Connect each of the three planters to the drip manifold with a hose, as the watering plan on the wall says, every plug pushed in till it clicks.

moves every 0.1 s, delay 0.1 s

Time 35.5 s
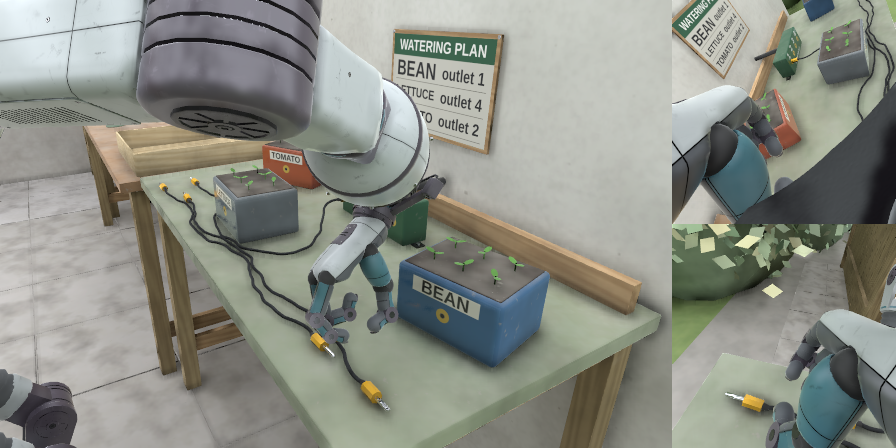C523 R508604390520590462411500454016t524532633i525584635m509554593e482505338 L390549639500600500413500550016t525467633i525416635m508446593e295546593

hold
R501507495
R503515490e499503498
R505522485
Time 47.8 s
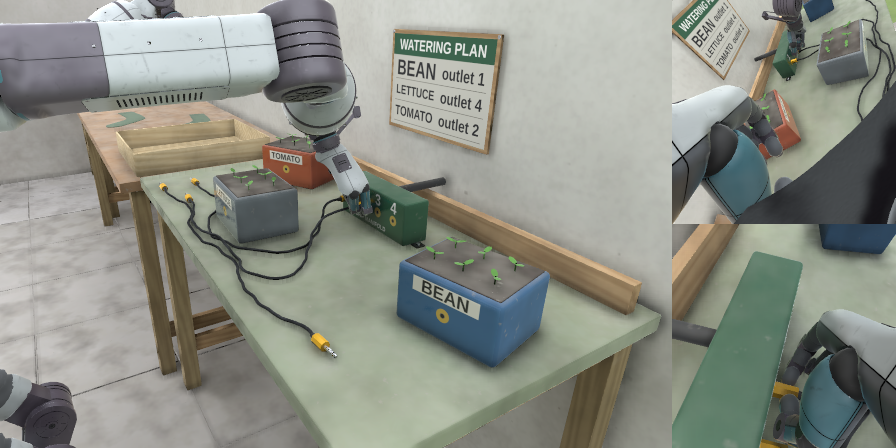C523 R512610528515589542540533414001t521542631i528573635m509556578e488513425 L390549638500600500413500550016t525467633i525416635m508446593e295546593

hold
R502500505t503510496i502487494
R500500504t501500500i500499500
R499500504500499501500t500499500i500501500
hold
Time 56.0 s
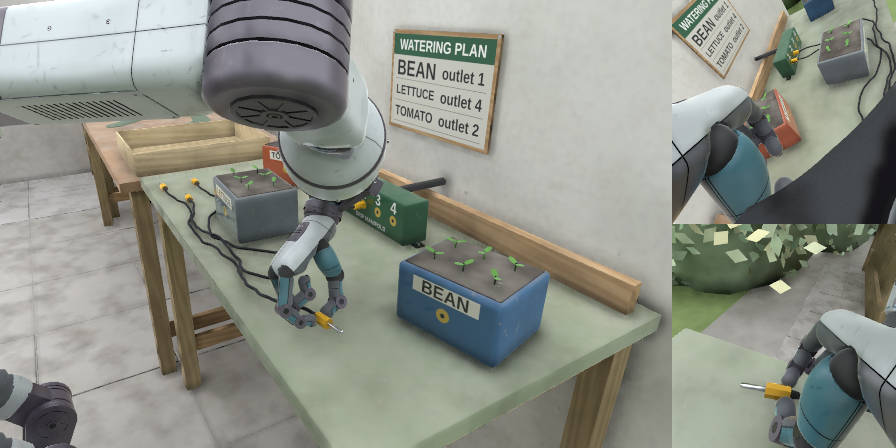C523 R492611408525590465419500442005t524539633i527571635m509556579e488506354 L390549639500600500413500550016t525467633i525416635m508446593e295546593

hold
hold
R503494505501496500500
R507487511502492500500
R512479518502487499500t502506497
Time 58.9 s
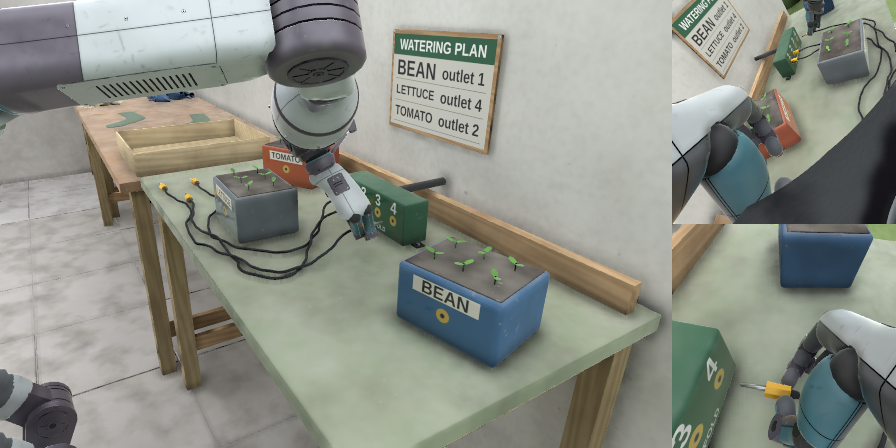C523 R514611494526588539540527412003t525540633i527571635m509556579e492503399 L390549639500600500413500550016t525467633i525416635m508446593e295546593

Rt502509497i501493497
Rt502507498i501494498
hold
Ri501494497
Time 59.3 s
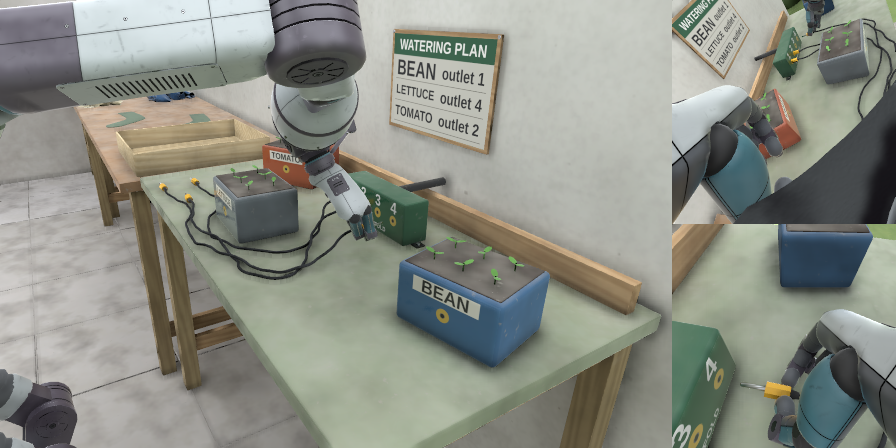C523 R514611494527588539540527412004t525539633i527571636m509556579e492503399 L390549639500600500413500550016t525467633i525416635m508446593e295546593

R501500500
hold
hold
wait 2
R504500502
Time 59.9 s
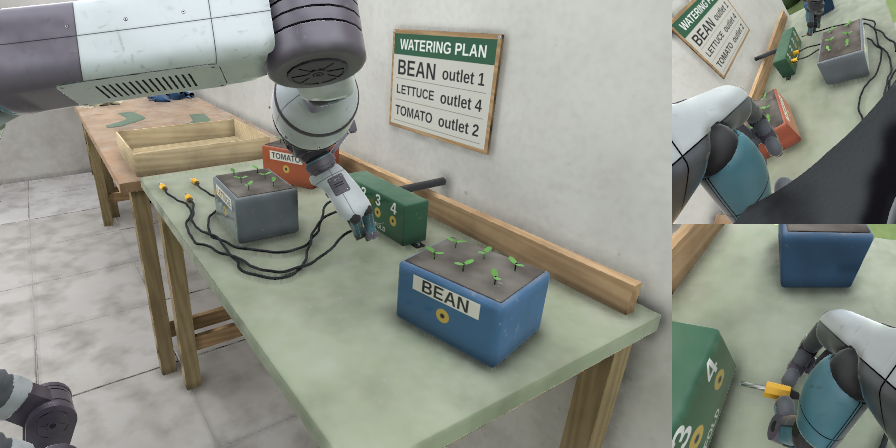C523 R514611494526588539540527412004t525539633i527571636m509556579e492503399 L390549639500600500413500550016t525467633i525416635m508446593e295546593

R508500505
R509500506
R508500505
R506500503
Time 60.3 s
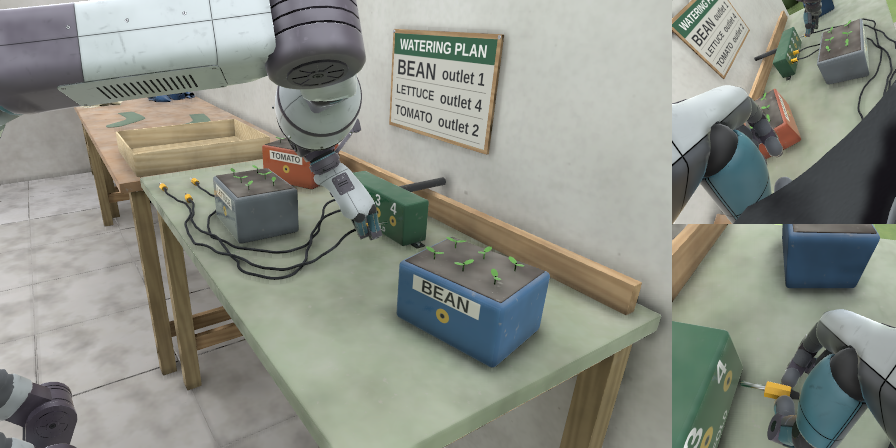C523 R517611495526588539540527412004t525539633i527571636m509556579e492504400 L390549639500600500413500550016t525467633i525416635m508446593e295546593

R504500502
R504500502
R506500504
R508500504500499500500
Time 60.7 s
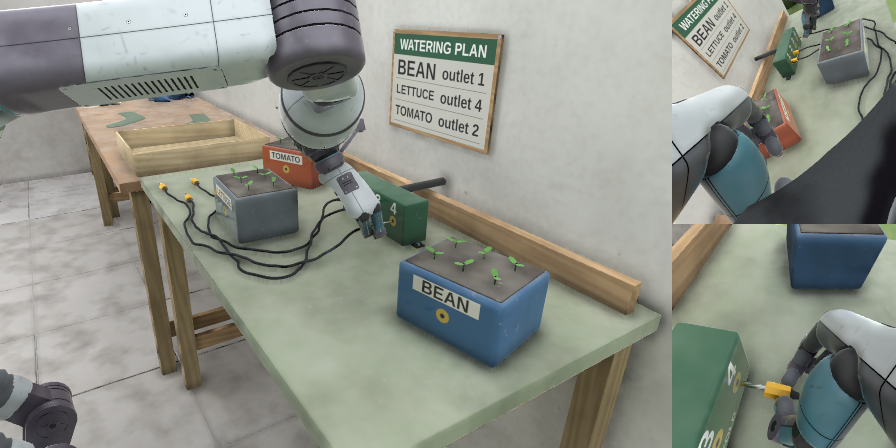C523 R519611496526588539540527412004t525539633i527571636m509556579e492504401 L390549639500600500413500550016t525467633i525416635m508446593e295546593

R508499503500498500500
hold
R501500500
R500500500
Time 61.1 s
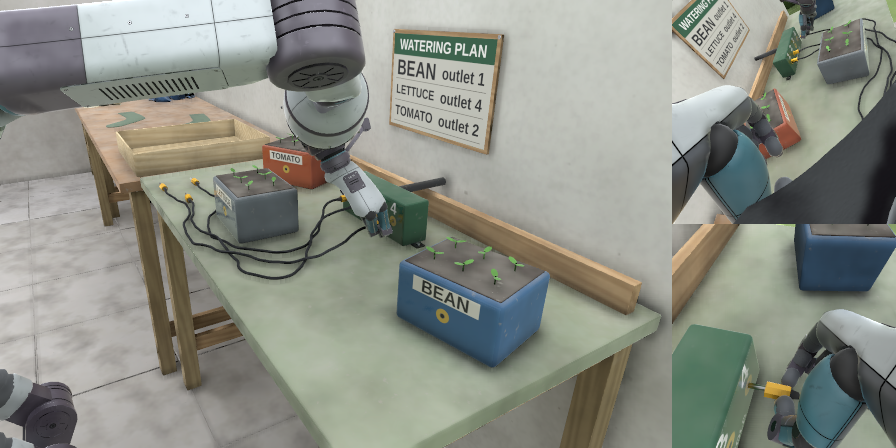C523 R522611498526588539541527413004t525539633i527571636m509556579e492505401 L390549639500600500413500550016t525467633i525416635m508446593e295546593

hold
hold
R501500501t502511495i502490494
Rt502512495i502489494
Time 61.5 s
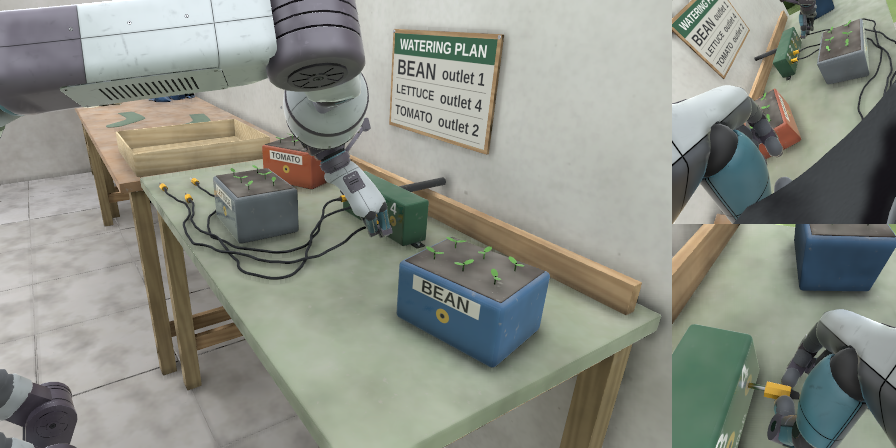C523 R522611498526588539541527413004t525539633i527571636m509556579e492505401 L390549639500600500413500550016t525467633i525416635m508446593e295546593

Rt502513495i502488494
hold
R502500502
R505499504500499501500
R508499506t503515493i503485492
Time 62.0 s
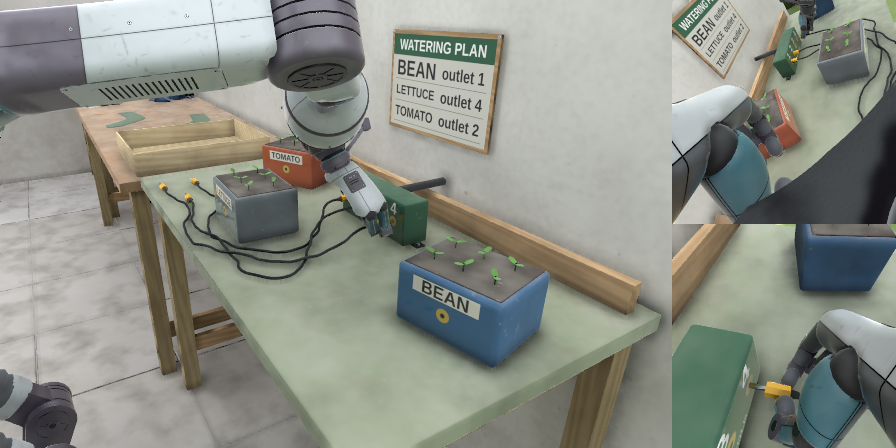C523 R522611498526588539541527413003t525540633i527571636m509556579e492505402 L390549639500600500413500550016t525467633i525416635m508446593e295546593

R510499507t503518492i503483491
R509501508t503520490i504481489e499500508
R510499509t504522489i502479487e499499507
R511499510t505523488i501476485e499500507
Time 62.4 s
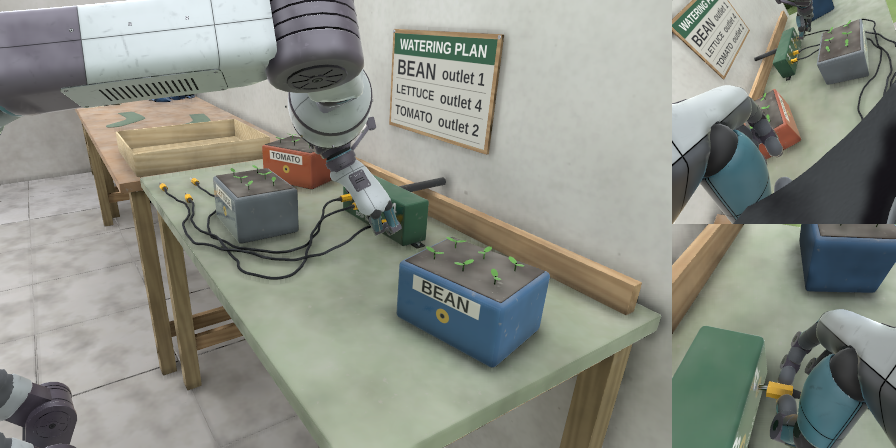C523 R524611499525589539541527413002t523541632i531571636m509556579e492505403 L390549639500600500413500550016t525467633i525416635m508446593e295546593

R512501509
R509500507t506523488
Ri505476485
hold
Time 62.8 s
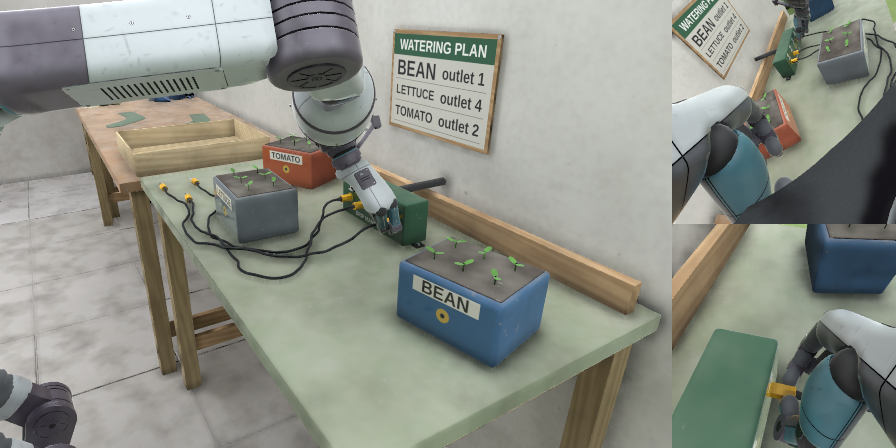C523 R527610501525588539541527413002t521542632i527572636m509556579e492505405 L390549639500600500413500550016t525467633i525416635m508446593e295546593

hold
R502501504t506521490i504478487
R500501503t503510496i502489495
Rt499500500i500499500
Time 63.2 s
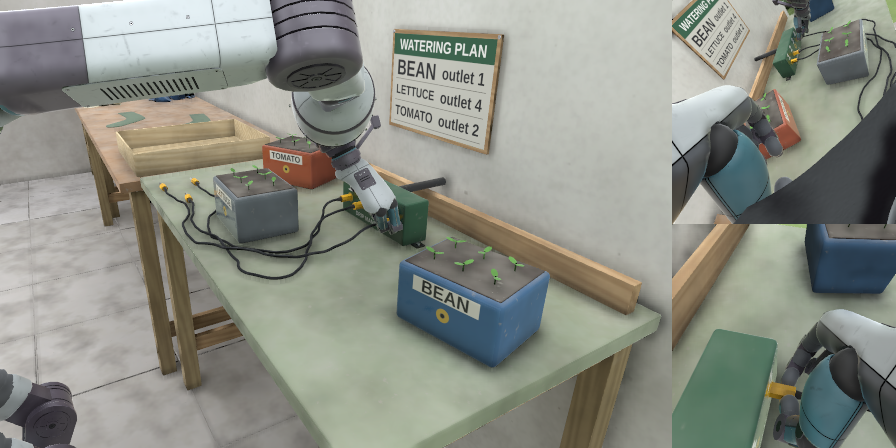C523 R527610501525588540541527413002t521542632i528572636m509556579e492505405 L390549639500600500413500550016t525467633i525416635m508446593e295546593

Rt500499500i499500500
Rt500499500i500500499
R500500503t501499500
R499492502t500498500i500500499
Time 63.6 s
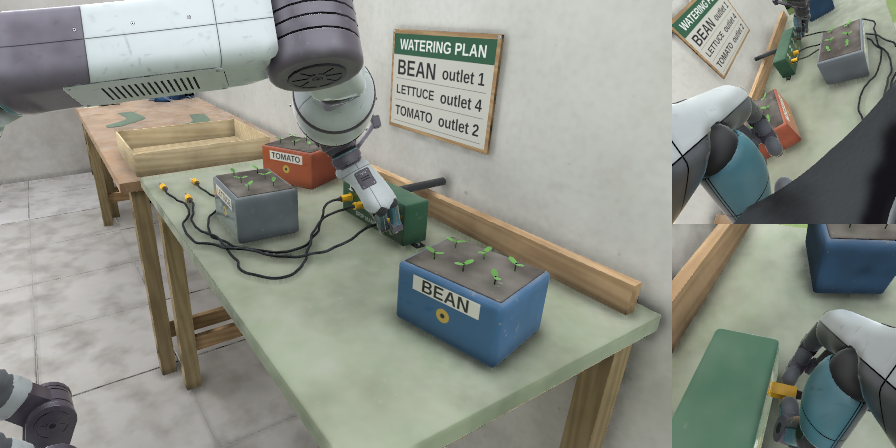C523 R527610502525588540542527413005t520540632i527574636m509556579e492505405 L390549639500600500413500550016t525467633i525416635m508446593e295546593

R498481501t501494500i499505499m500499502
R497469500t502491502i499510499m500499507
R496461500t503493501i499510498m500500507
R495455499500499500500i499505500m500500507e496473492
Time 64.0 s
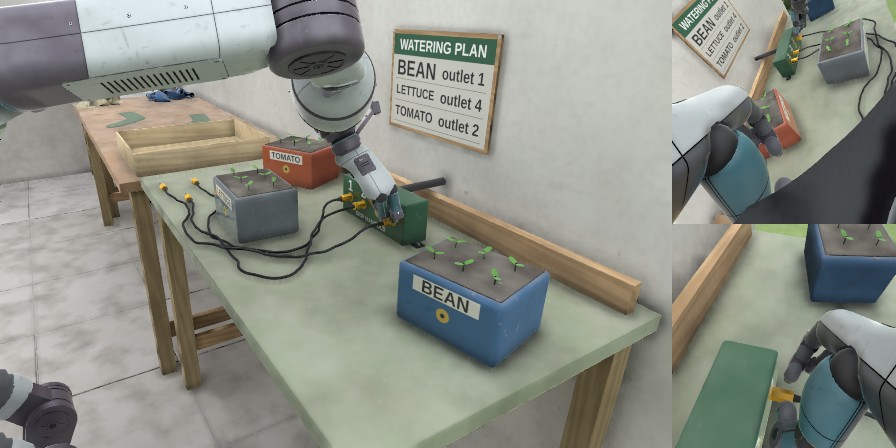C523 R527600502525588540542527413015t522533633i526582635m509555583e492501403 L390549639500600500413500550016t525467633i525416635m508446593e295546593

R491453502500498500500t502500499i499500500m500500507
R481459510499493499500t501501500m500499506
R469471520498488499500i500499500
R461484528498485498500
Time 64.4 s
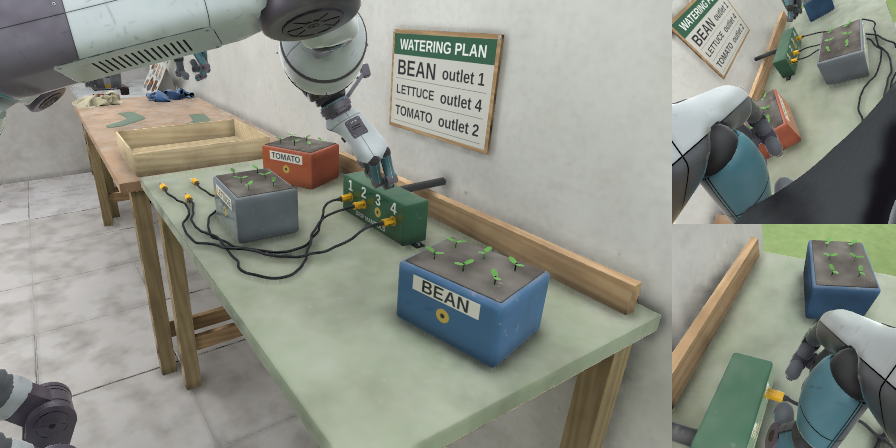C523 R520582504523588541548526417017t524532633i525585635m509555592e490490400 L390549639500600500413500550016t525467633i525416635m508446593e295546593

R458493532498484498500m500500501e494490523
R457498532498483498500e493490525
R457498532498482498500 L500500500
R456497531498482498500
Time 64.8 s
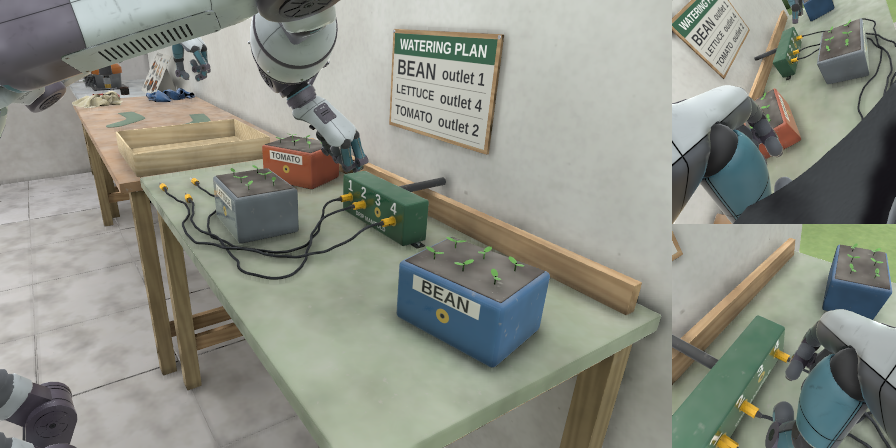C523 R502579518516589543568521430016t524533633i525584635m509554593e487485408 L390550639500600500413500550016t525467633i525416635m508446593e295546593

R456497531499483498500
R456498532499483498500e491494527
R457498533499483498500e490493527
R457497533500483498500e490495526
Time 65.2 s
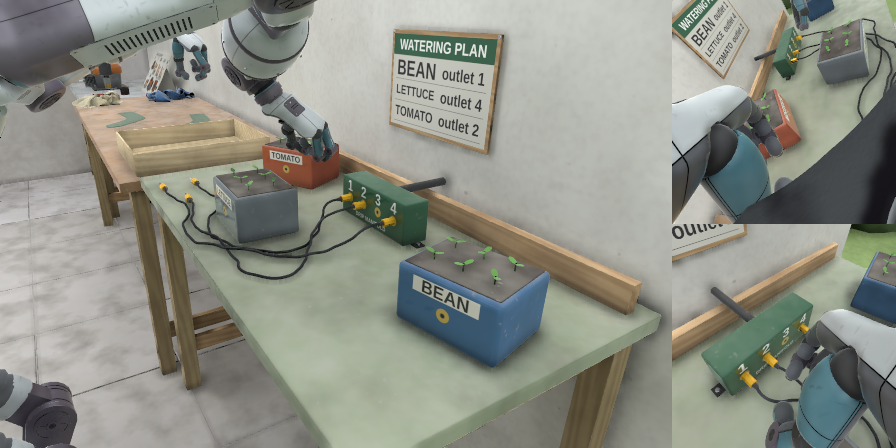C523 R482578532507590543585517450016t524533633i525584635m509554593e484483420 L390549639500600500413500550016t525467633i525416635m508446593e295546593

R456498532500482498500e490497525
R456498531500482498500e489496525
R457497531500483498500
R457497532500483497500
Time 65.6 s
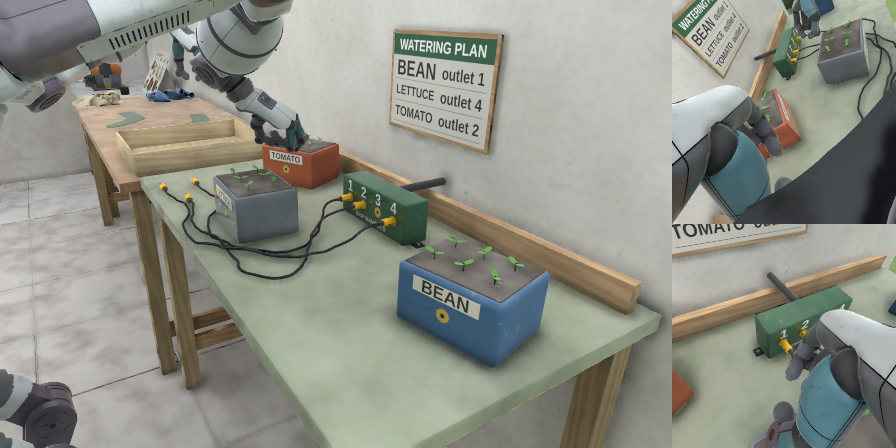C523 R463577546499590543595514474016t524533633i525584635m509554593e479481432 L390549639500600500413500550016t525467633i525416635m508446593e295546593

R456498532500483497500
R456498532501483498500
R457497532501482498500e486499524
R457497532501482498500e484498525
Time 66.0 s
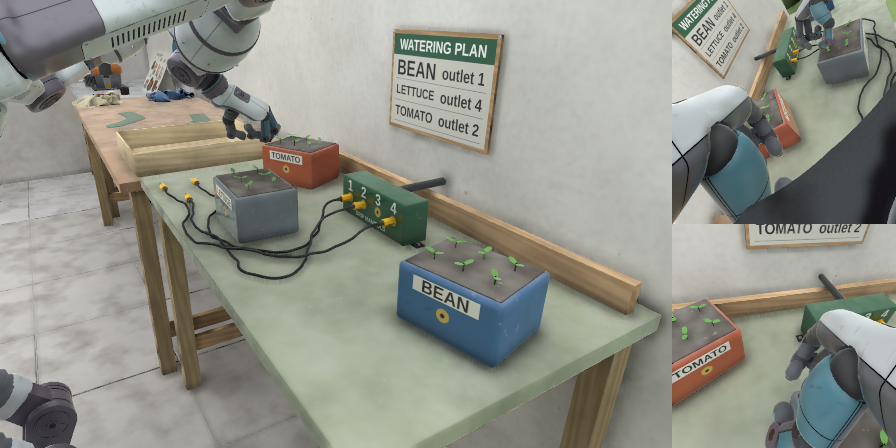C523 R443576560492591542600509499016t524533633i525584635m509554593e473481444 L390550639500600500413500550016t525467633i525416635m508446593e295546593

R457497532502483498500e484501525
R456500532502483498500e491515522
R457503532502483497500e498538522
R460511531502483498500e504557520
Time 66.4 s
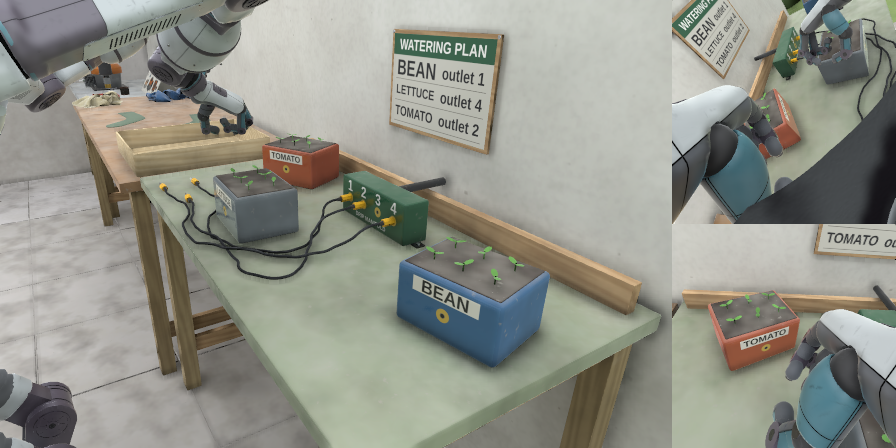C523 R423576573485591539597505525016t524533633i525584635m509554593e466482455 L390549639500600500413500550016t525467633i525416635m508446593e295546593

R463520529502483498500e504568517
R467530526502485498500e502577514
R471538523502487499500e497582512
R477544517502489499500e496584505
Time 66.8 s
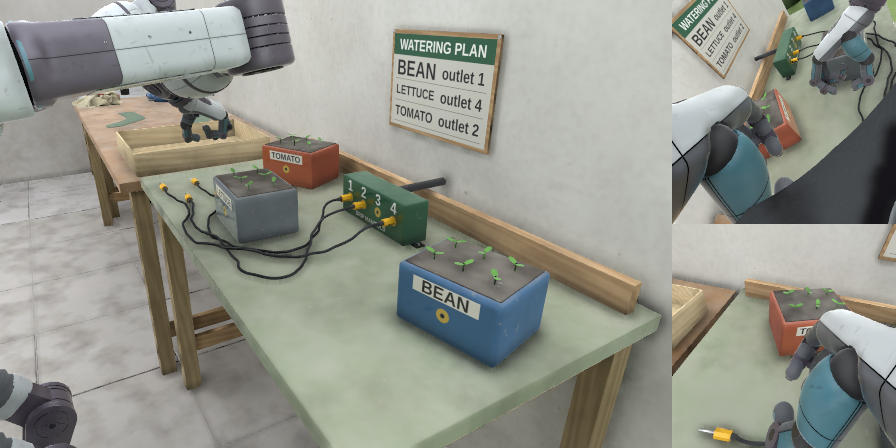C523 R407585585479591535588502548016t524533633i525584635m509554593e466509464 L390549639500600500413500550016t525467633i525416635m508446593e295546593

R484544512503492499500e493581499
R490536508502495500500e492566496
R494525504502497500500e493547495
R498514501e497526495
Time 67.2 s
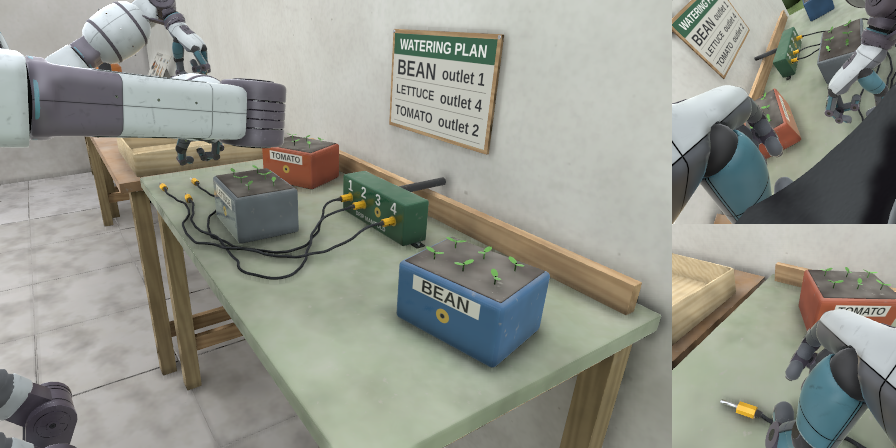C523 R400601591476591534582500557016t524533633i525584635m509554593e463541465 L390549639500600500413500550016t525467633i525416635m508446593e295546593

R500505500501500500500e499510497
R501501500
hold
hold
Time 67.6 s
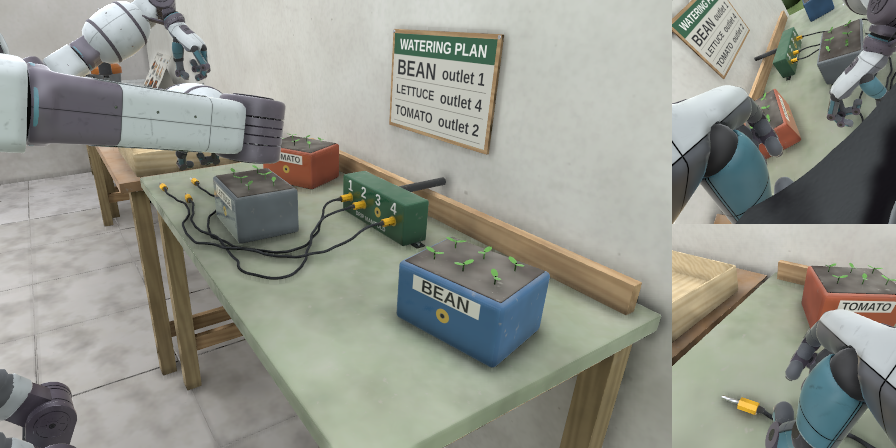C523 R400603591476590535582500558016t524533633i525584635m509554593e462547464 L390549639500600500413500550016t525467633i525416635m508446593e295546593

hold
R496507505e494515502
R493515510500501500500e486529504
R489524514e481528509
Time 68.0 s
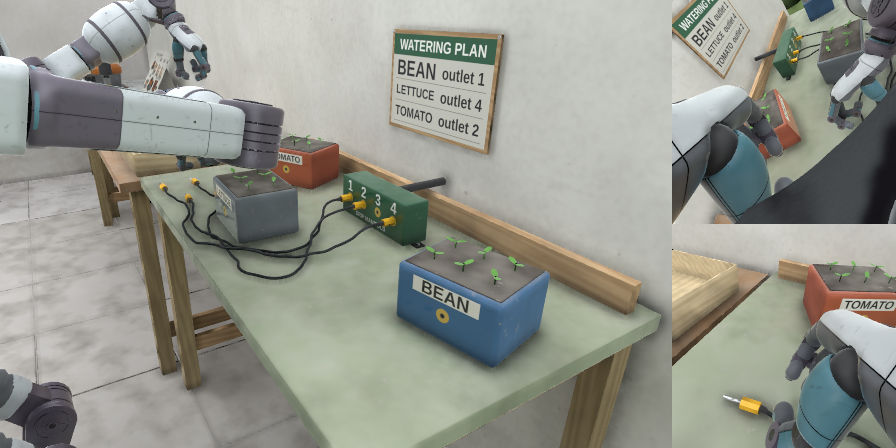C523 R399606592475590535582500558016t524533633i525584635m509554593e461550464 L390549639500600500413500550016t525467633i525416635m508446593e295546593

R488527517500502500500e479519512
R489528514
R492525510
R496521505e489522500
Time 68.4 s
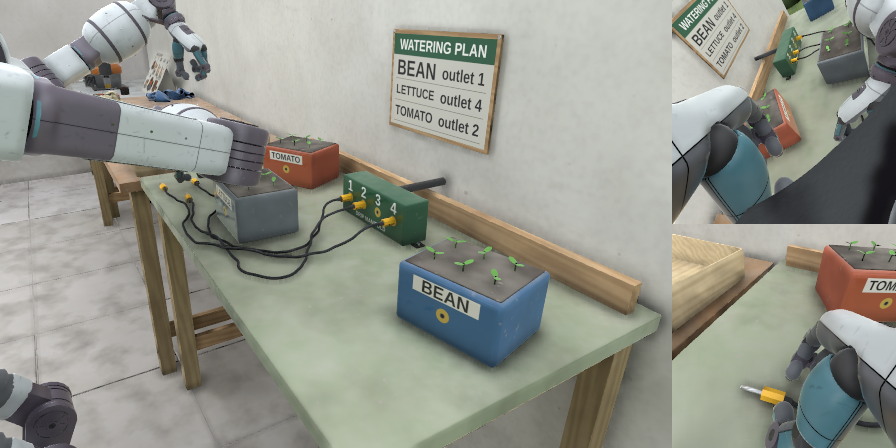C523 R394617598476591535583500556016t524533633i525584635m509554593e453559469 L390549639500600500413500550016t525467633i525416635m508446593e295546593

R498516502e489528495
R499509501e493519496
hold
Ri500500501
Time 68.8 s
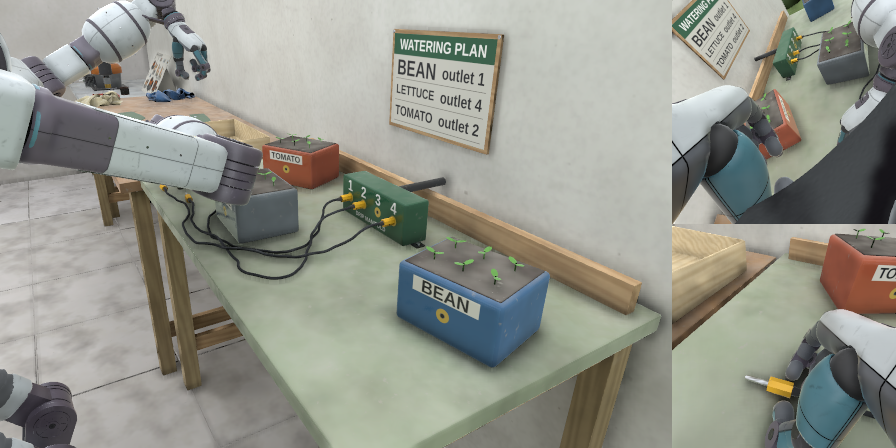C523 R393621599476590535583500556016t525533632i526584634m509554593e449567468 L390549638500600500413500550016t525467633i525416635m508446593e295546593

hold
Rt499501501i500499501
Rt499504501i500496501
hold
Ri501495500
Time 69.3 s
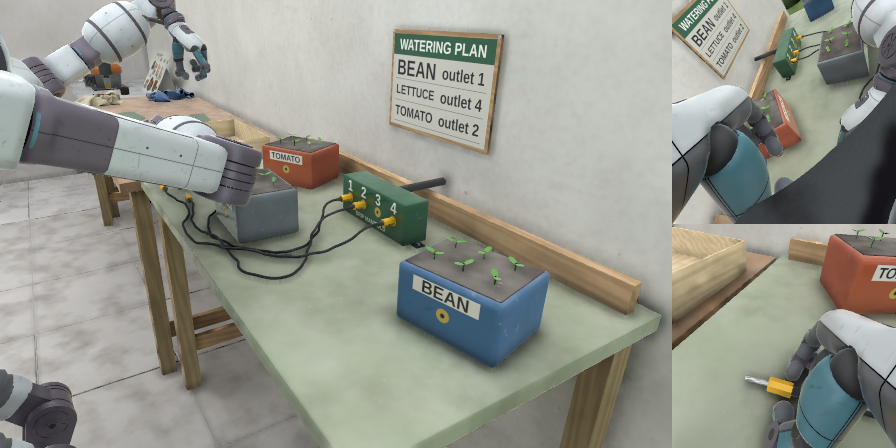C523 R393621599476590535583500556015t525533633i526582635m509554593e449568468 L390549639500600500413500550016t525467633i525416635m508446593e295546593

Rt500503500i501495500
R501506501i501495500
Rt499502501i500495501
Rt499503501i500496501
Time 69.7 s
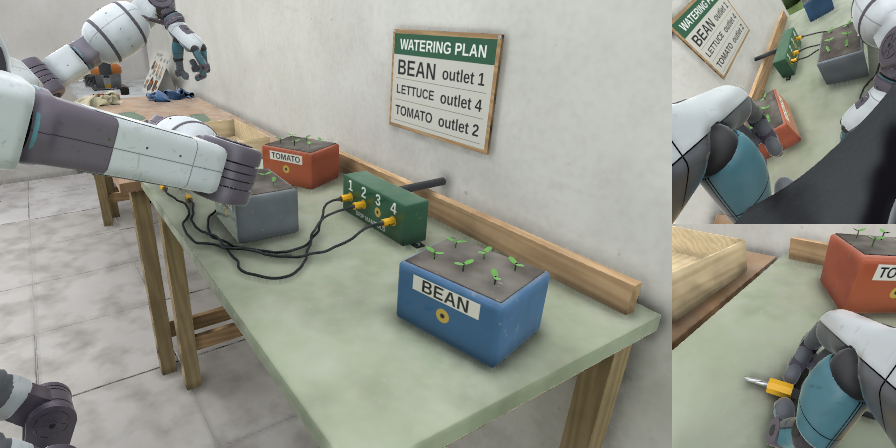C523 R393621599476590535583500556008t525537632i527576635m509554593e448568468 L390549639500600500413500550016t525467633i525416635m508446593e295546593

Rt499503501i500495501
Rt499499500i500499499
Rt500504498i501496497m500500498
Rt500509496i502491495m500499496
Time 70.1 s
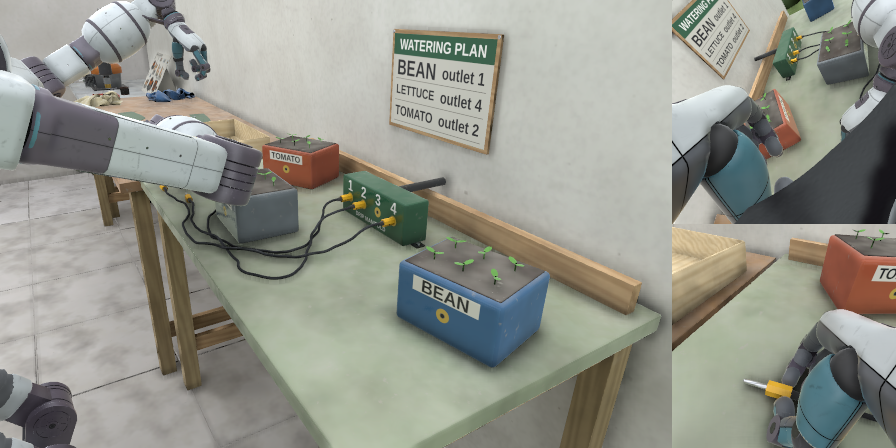C523 R393621599476590536583500556005t525538633i527573636m509554593e449568468 L390549639500600500413500550016t525467633i525416635m508446593e295546593

Rt500513495i502488494
Rt500512496i502489495m500500496
Rt500513496i502489495m500500496
Rm500500496
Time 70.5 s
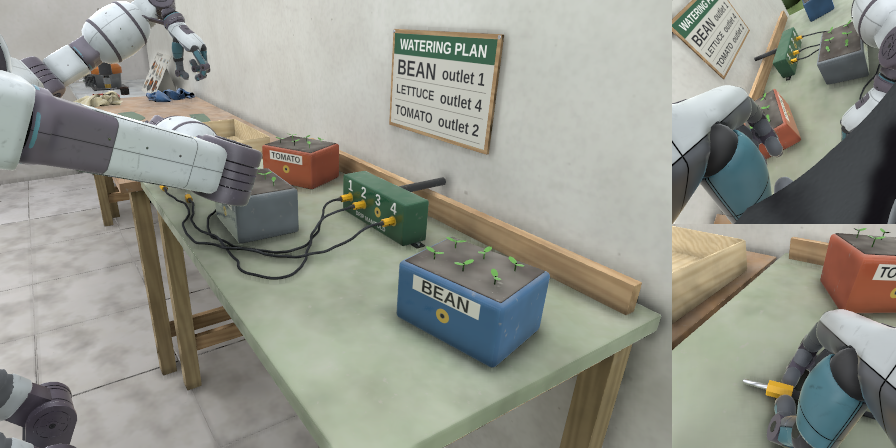C523 R393621599476590535583500556003t525539631i527571634m509554588e448568468 L390549639500600500413500550016t525467633i525416635m508446593e295546593

R501503500m500500496
R501499500
R501492500m500500496
R501483500t501510496i502490495m500500496
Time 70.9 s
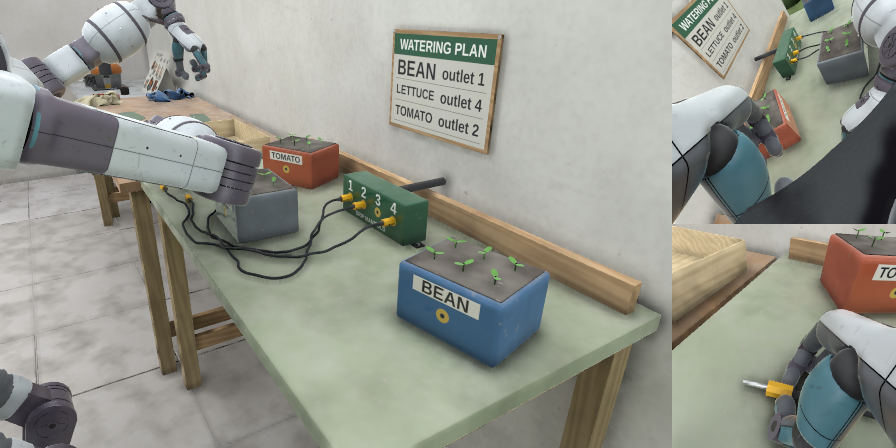C523 R393621599476590535583500556003t525540632i527571635m509554583e449568468 L390549639500600500413500550016t525467633i525416635m508446593e295546593

R500477500t502506498i501493497
R500479500t502504499i501495498m500501498
R500485500m500502499
R500493500t501505498
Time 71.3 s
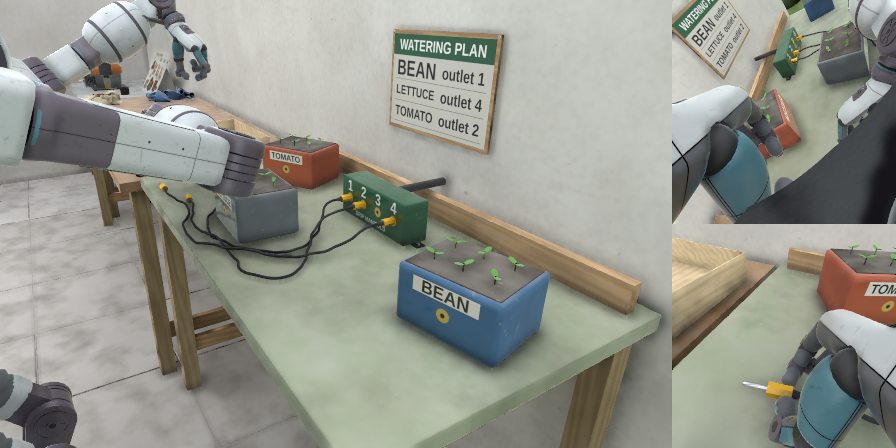C523 R394613599476590536583500556003t524539633i527571635m509554579e450563469 L390549639500600500413500550016t525467633i525416635m508446593e295546593

hold
hold
R501492492500502500500 L507501491
R502484483500504500500 L516502481
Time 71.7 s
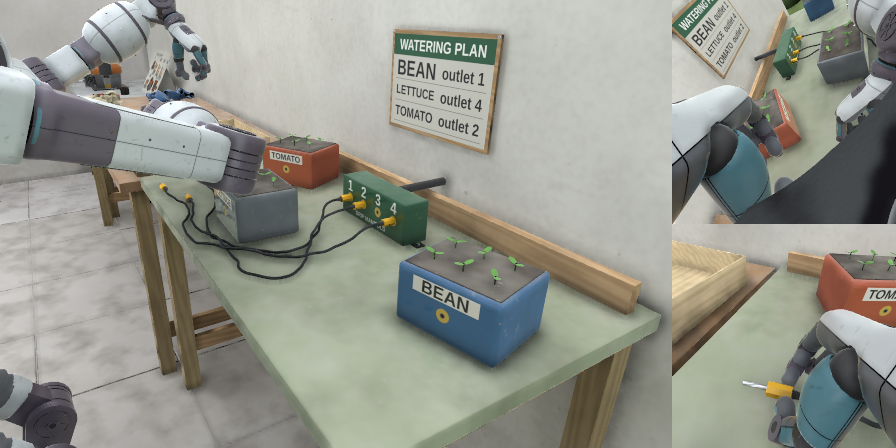C523 R394611599476590535583500556005t525539633i528571635m509556579e451562469 L390549639500600500413500550016t525467633i525416635m508446593e295546593

R503475472500507501500t501506498 L526503469500501500500
R505469464499509502500t501508497i501493497 L533503461
R506466460498509502500t501509496i501492496e521476489 L536504457500501499500
R507466458498510502500t502510496i501491496e523468490 L537504457499502499500
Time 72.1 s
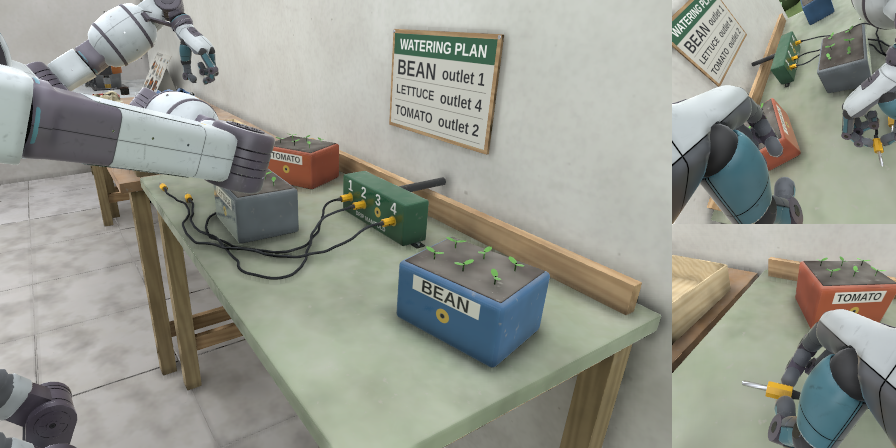C523 R395601588478590538588501548004t524539633i528571635m509556579e456560465 L400551627500600500414500550016t525467633i525416635m508446593e298550593

R509469456498510501500t502512496i502489495e524462488 L536505457499502499500
R512475454498510502500t502513495i502488494e524467484 L537505457499502499500
R517479452498511502500e525464480 L537504456
R520486450497511502500e526461477 L537505456499501499500
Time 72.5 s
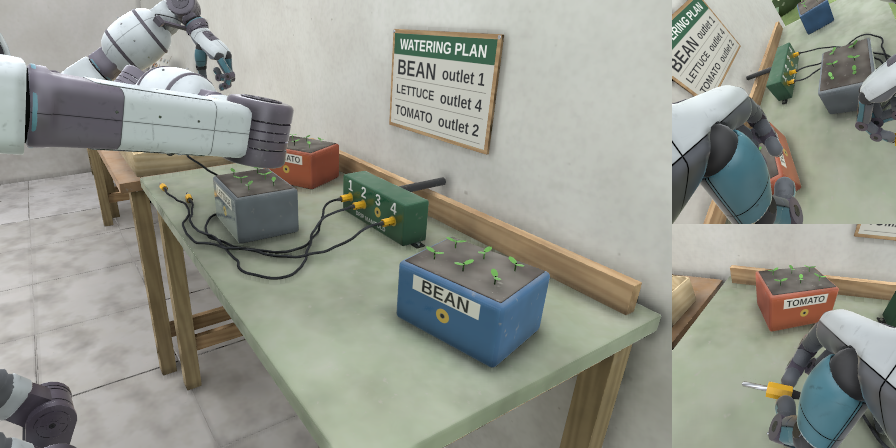C523 R399588570482590540594504535004t524540633i527571635m509556579e467546459 L416552608501600500415501553016t525467633i525416635m508446593e307556593

R524491450498510502500e524465473 L537503457499502499500
R525496450498510502500e523479468 L537505457499502499500
R526498450498510502500e521476467 L537504456
R526498450498510502500e520478465 L537505456500501499500
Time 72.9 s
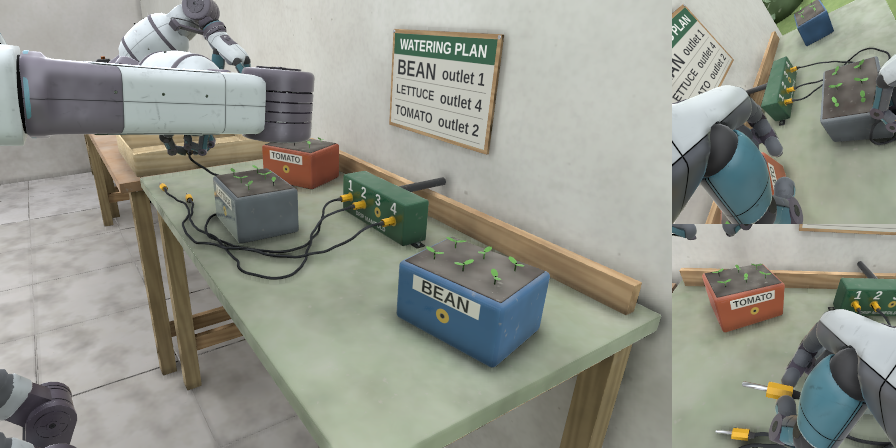C523 R409584548485589542598507520003t524540633i527571635m509556579e477533447 L432554589501600499416501555016t525467633i525416635m508446593e321561591

R526498450498510502500e519486462 L537504456500502499500
R526499451498510502500e517479462 L537504456
R527499451498510502500e516474460 L537504456499502499500
R527499451498510502500e514468458 L536504457
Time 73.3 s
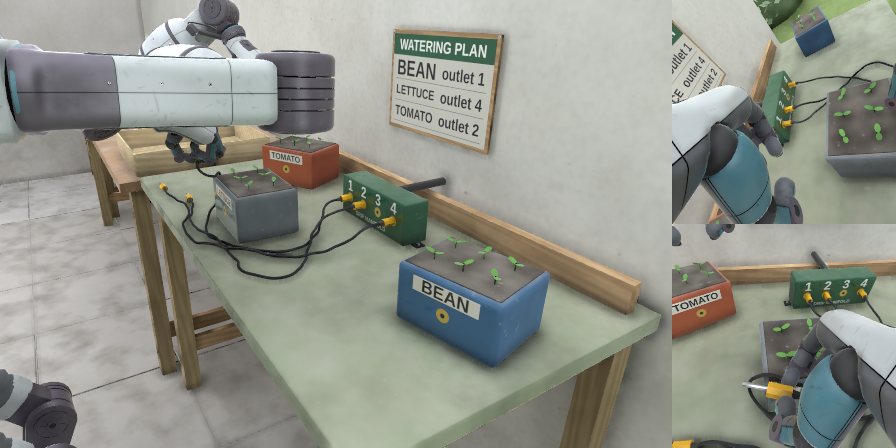C523 R420583527489589544599510505003t524540633i527571635m509556579e486525431 L448556570501600499417502556016t525467633i525416635m508446593e337566589

R529500452499510502500e513477453 L536506456500502499500
R532498454499511502500e511487450 L537503456
R535501456499511502500t503511495i502490495 L537505456499501499500
R538501459499510502500t503512495 L537504457499502499500
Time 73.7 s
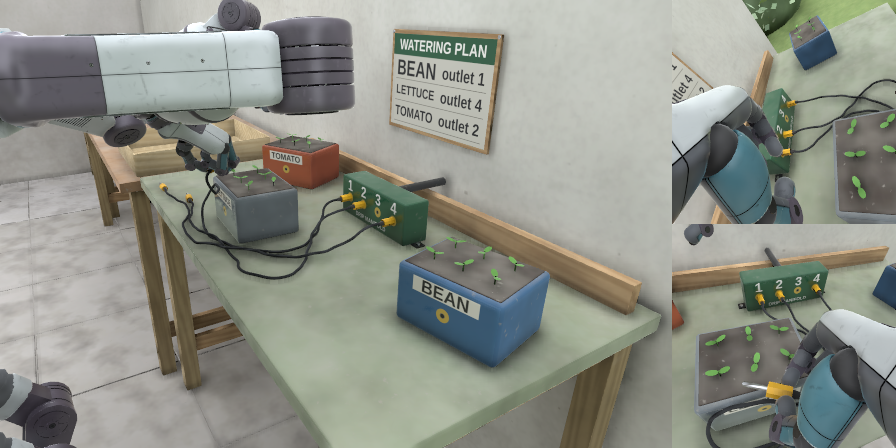C523 R432582507493589545599513490003t524540633i527571635m509556579e492516410 L464558551502600498419502558016t525467633i525416635m508446593e354569583

R540502462499510502500t503511495 L537505457
R542502465500510502500t502507497i501494497m500500499 L536504456500501498500
R543502466500510502500t502505498i501496498e497499442 L536504456500501498500
R544502466500510501500e495497442 L536504456500502499500
